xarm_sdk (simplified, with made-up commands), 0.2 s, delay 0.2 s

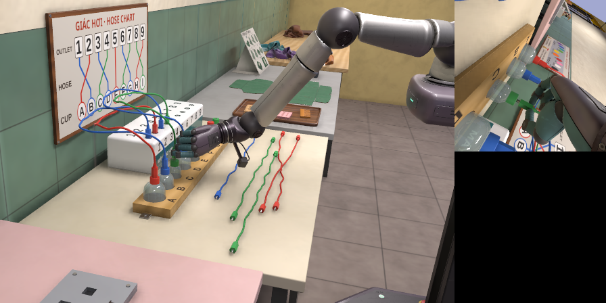R 768 229 105, 97 -1 -22, 1 100 -3, 2, tips 17 34 106, 18 58 108, 7 45 62, -10 43 55, -22 42 50. Base. Camera 368 1385 566, 19 -92 -35, -97 -23 6
arm.set_servo_cartesian([768.5, 228.7, 105.3, -172.4, 77.0, -172.9])
arm.set_gripper_position(19)
arm.move_thumb(17.3, 34.3, 105.8)
arm.move_index(18.4, 57.7, 107.5)
arm.move_middle(6.7, 45.2, 61.7)
arm.move_ring(-10.4, 43.4, 55.3)
arm.move_little(-22.1, 42.3, 50.3)
base.move(0.0, 0.0, 0.0)

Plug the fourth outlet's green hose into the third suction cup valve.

arm.set_servo_cartesian([767.9, 227.1, 94.5, -180.9, 77.0, -181.1])
arm.set_gripper_position(0)
arm.move_thumb(19.4, 50.4, 96.6)
arm.move_index(22.4, 40.3, 94.5)
arm.move_middle(6.7, 45.2, 62.8)
arm.move_ring(-10.5, 43.5, 54.9)
arm.move_little(-21.3, 41.4, 50.9)
